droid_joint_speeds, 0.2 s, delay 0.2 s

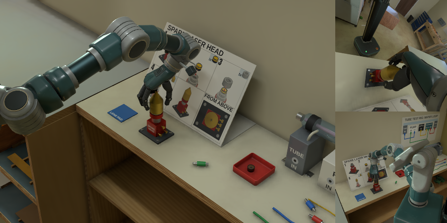R joints -65 143 2 54 2 90 30, 513 -406 129, 1 1 -100, -52 86 0, 55, tips 15 12 124, 24 82 125, 6 82 125, -10 41 66, -22 39 59. Torso joints 728. Base. Camera -966 -790 1222, 78 18 -59, 24 -97 1

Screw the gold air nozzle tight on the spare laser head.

[0.03, -0.06, 0.04, 0.04, 0.02, -0.06, 0.16, 0.58, 0.002, 0.007, -0.007, -0.002, 0.011, 0.000, 0.000, 0.010, 0.000, 0.000, 0.000, 0.000, 0.000, 0.000, 0.000, 0.000, 0.000, 0.000, 0.00]
